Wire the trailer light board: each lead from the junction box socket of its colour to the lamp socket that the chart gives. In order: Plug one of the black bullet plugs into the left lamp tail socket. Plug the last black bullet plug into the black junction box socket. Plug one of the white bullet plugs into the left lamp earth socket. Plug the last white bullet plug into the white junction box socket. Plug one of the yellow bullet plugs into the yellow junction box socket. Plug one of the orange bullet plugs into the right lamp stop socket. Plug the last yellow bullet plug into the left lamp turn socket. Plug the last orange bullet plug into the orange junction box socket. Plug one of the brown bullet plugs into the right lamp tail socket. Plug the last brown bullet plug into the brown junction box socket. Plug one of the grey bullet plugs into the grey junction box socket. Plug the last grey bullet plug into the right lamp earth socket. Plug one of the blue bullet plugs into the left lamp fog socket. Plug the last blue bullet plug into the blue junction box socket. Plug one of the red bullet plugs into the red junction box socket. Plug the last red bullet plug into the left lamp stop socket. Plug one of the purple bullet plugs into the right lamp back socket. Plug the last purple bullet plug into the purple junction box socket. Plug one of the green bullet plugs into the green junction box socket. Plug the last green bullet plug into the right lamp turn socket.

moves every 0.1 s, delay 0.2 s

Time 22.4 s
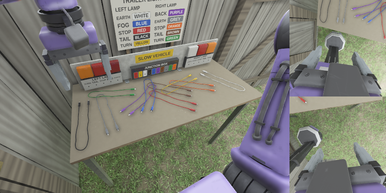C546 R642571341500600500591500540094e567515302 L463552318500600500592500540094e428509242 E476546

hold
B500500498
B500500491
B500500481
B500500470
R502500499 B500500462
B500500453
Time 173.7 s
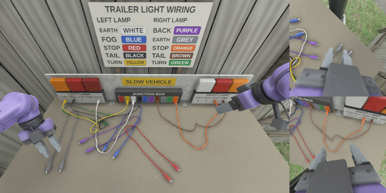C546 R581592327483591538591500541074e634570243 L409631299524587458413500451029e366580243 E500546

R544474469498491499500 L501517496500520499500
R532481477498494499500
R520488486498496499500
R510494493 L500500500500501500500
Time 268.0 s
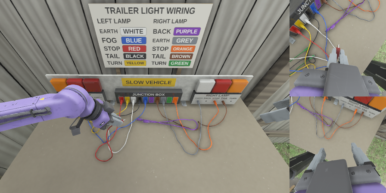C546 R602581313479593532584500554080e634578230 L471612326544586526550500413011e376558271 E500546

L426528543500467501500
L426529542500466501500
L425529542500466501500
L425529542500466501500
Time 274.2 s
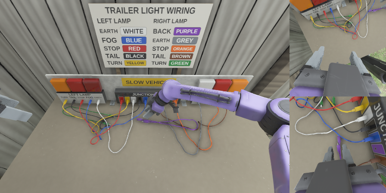C546 R500637352451587505511501599029e594572302 L400581315521593532583500445080e366580234 E500546

hold
hold
hold
R507500497500501500492
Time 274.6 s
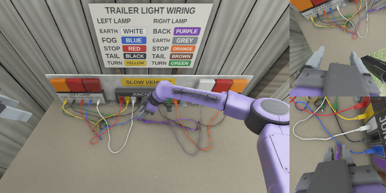C546 R494640354450586503507500600029e588574304 L400581315521593532583500445080e366580234 E500546

R514500494500502500489
R520499492500503500500e520499491
R521499492500503500500e521499490
R515499494500503500500e515499493
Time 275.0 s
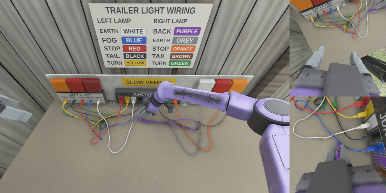C546 R497640353450586504508500600018e590574303 L400581315521593532583500445080e366580234 E500546

R508500497e509500495
hold
hold
hold
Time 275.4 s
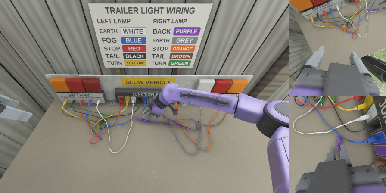C546 R501640351450586505511500599018e595574301 L400581315521593532583500445080e366580234 E500546

hold
R499507501500501497500
R496513503499502494503
R490519506499503491500
R484521507499503491500
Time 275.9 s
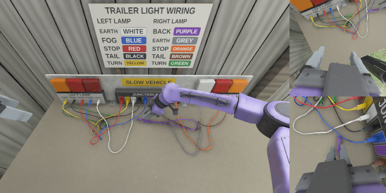C546 R501640351450587505511500599018e595574301 L400581315521593532583500445080e366580234 E500546

R480520506
R480517504500502497500
R485515503
R491512501
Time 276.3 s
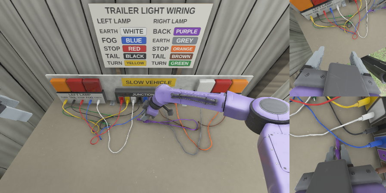C546 R497647353458591506514500599021e587574304 L400581315521593532583500445080e366580234 E500546

R496508501
R498505500500500500479
hold
hold
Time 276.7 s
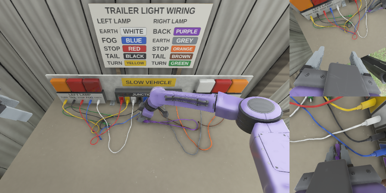C546 R493651354459591506515500599021e582575306 L400581315521593532583500445080e366580234 E500546

hold
R500500500
R501496500
R504491499e506497498
R513484498e515493496
R524479497e525489491
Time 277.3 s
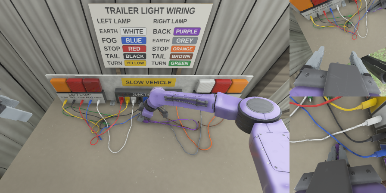C546 R493651354459591506515500599011e582575306 L400581315521593532583500445080e366580234 E500546

R538474497500504500500e536487486
R548470498500510501500
R557467501500518501500
R564465505500525502500
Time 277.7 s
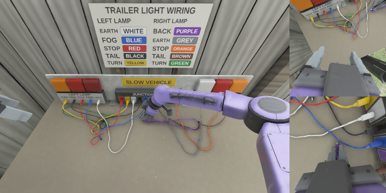C546 R499645353459591507516500599011e589572304 L400581315521593532583500445080e366580234 E500546

R568464507500530502500e550478463
R570467508500532502500e547482460
R572473508501533502500e542487459
R574480508501534502500e539493458
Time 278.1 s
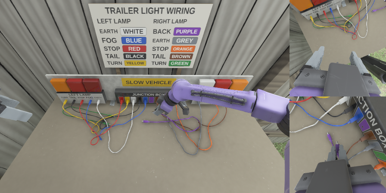C546 R519634354460590517539500592011e605565294 L400581315521593532583500445080e366580234 E500546

R575490509501535502500e535500459
R577498509501535501500
R578508509502536501500
R579514508502536501500
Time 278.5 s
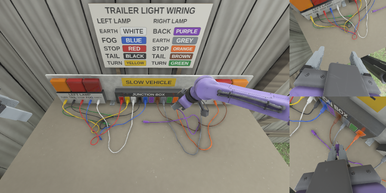C546 R542627357467589532570501571011e618562281 L400581315521593532583500445080e366580234 E500546

R580518508502536501500
R579519508502536501500
R572520510502533500500e510512481
R562520512502529500500
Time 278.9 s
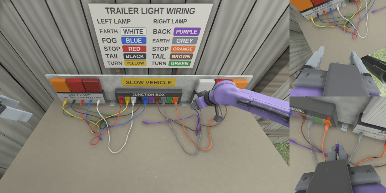C546 R567630360481588544592501538011e626565269 L400582315521593532583500445080e366580234 E500546

R546521516501521499500
R532520520501514499500
R517516520501507499500
R507512516
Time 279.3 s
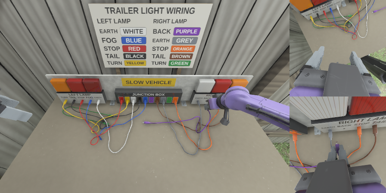C546 R589637363496587549600501505011e628568264 L400581315521593532583500445080e366580234 E500546

R502506510
hold
R500501501500500500500
hold
